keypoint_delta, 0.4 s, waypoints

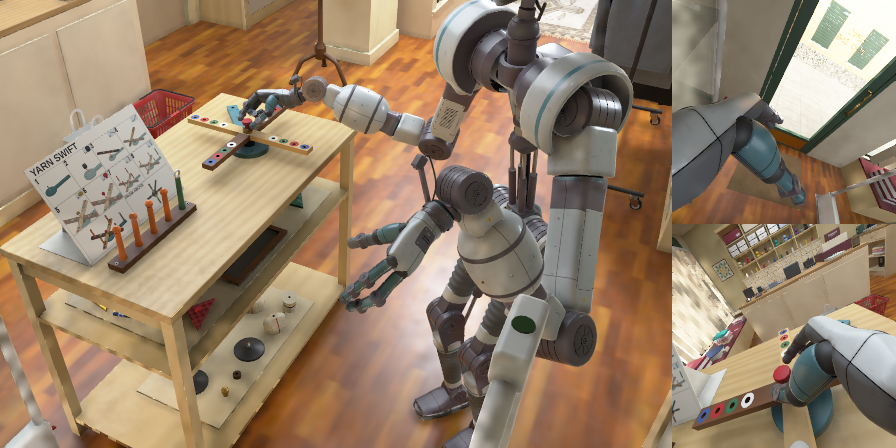R -283 1077 1988, -64 54 -54, -66 -3 75, 26, tips 22 26 153, 22 90 154, 8 54 92. L 42 799 912, -82 57 12, 8 -10 99, 119, tips 21 14 152, 30 -130 154, 6 -130 154. Base. Camera 1182, 1 61 80, 100 -1 0

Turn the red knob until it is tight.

R460467494582563525572563498t500500500i500499500m500500500 L500500500t500500500i500500500m500500500 B500500500
